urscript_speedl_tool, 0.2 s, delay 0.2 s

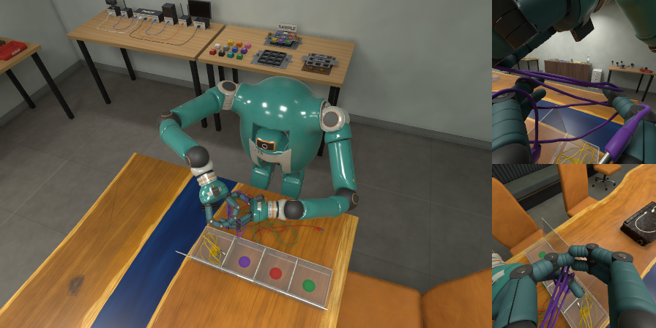R -90 845 490, 38 61 -69, -88 0 -48, 0, tips 0 -8 130, 12 1 130, -12 2 131. L -110 887 582, -100 -7 0, 0 1 100, 88, tips 0 53 146, 12 -52 147, -12 -52 147. Base. Camera 2017, -3 75 66, 100 4 0

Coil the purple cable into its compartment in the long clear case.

speedl(in_tool([0.000, 0.000, 0.000, 0.00, 0.00, 0.00]), a=5) # right
rq_move(255) # right
set_thumb([0.000, 0.000, 0.000]) # right
set_index([0.000, 0.000, 0.000]) # right
set_middle([0.000, 0.000, 0.000]) # right
speedl(in_tool([0.000, 0.000, 0.000, 0.00, 0.00, 0.00]), a=5) # left
rq_move(72) # left
set_thumb([0.000, 0.000, 0.000]) # left
set_index([0.000, 0.000, 0.000]) # left
set_middle([0.000, 0.000, 0.000]) # left
set_base([0.000, 0.000, 0.00])
